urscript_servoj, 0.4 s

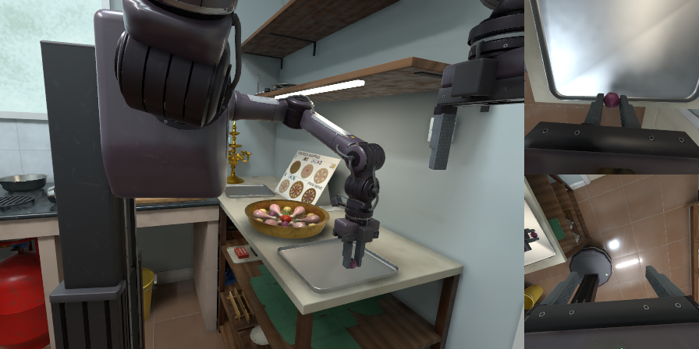R joints -14 139 28 114 -73 45 140, 421 -292 373, 0 0 -100, 0 -100 0, 110. L joints 91 15 -114 85 -67 3 81, 482 49 60, 0 0 -100, 98 18 0, 25. Torso joints 782. Base. Camera 120 -542 410, 17 97 -19, 99 -16 5
servoj([-0.2390, 2.4223, 0.4883, 1.9863, -1.2656, 0.7818, 2.4360]) # right
rq_move(0) # right
servoj([1.5848, 0.2652, -1.9886, 1.4900, -1.1623, 0.0441, 1.4094]) # left
rq_move(196) # left
set_torso([0.782])
set_base([0.000, 0.000, 0.0000])

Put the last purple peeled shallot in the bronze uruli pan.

servoj([1.5849, 0.2713, -1.9900, 1.4957, -1.1609, 0.0421, 1.4088]) # left
rq_move(200) # left
set_base([0.000, 0.000, 0.0002])
